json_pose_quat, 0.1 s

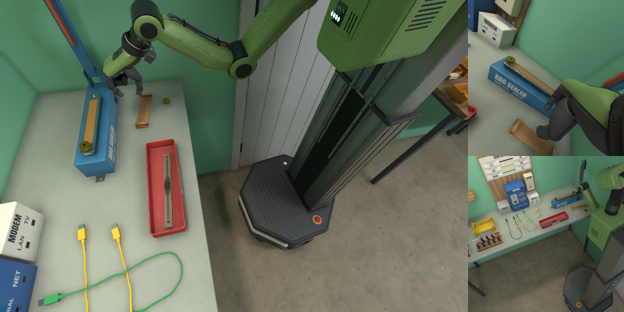R 599 -229 946, -1 -5 -100, 99 -17 0, 21, tips 15 21 124, 15 72 125, 7 43 74, -10 40 66. Base. Camera 506 366 1419, -22 -50 -84, -94 35 4
{"arm": {"position": [0.599, -0.229, 0.946], "rotation": [0.017, 0.764, 0.645, -0.021], "gripper": 0.021, "thumb": [0.015, 0.021, 0.124], "index": [0.015, 0.072, 0.125], "middle": [0.007, 0.043, 0.074], "ring": [-0.010, 0.040, 0.066]}, "base": [0.000, 0.000, 0.000]}

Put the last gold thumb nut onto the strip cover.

{"arm": {"position": [0.556, -0.254, 0.939], "rotation": [0.034, 0.771, 0.634, -0.043], "thumb": [0.015, 0.022, 0.124], "middle": [0.007, 0.044, 0.073], "ring": [-0.010, 0.040, 0.065]}}
